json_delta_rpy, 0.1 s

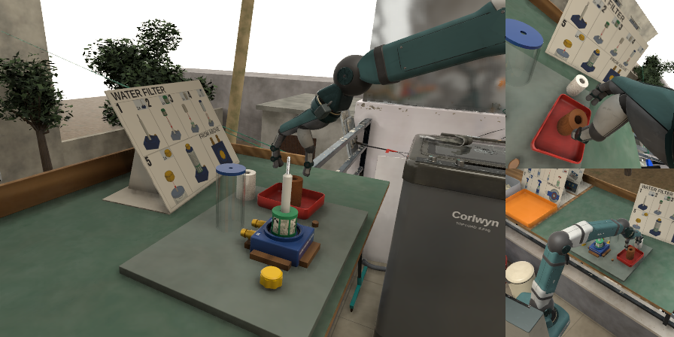R 608 -228 113, 1 1 -100, 90 -43 0, 64, tips 15 7 124, 24 87 126, 6 87 125. Base. Camera 477 495 351, 28 -90 -32, -95 -31 4

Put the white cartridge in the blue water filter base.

{"arm": {"position": {"x": 16.6, "y": -1.3, "z": 5.6}, "rotation": {"roll": 2.2, "pitch": -1.5, "yaw": -2.7}, "grip": 0.72}}
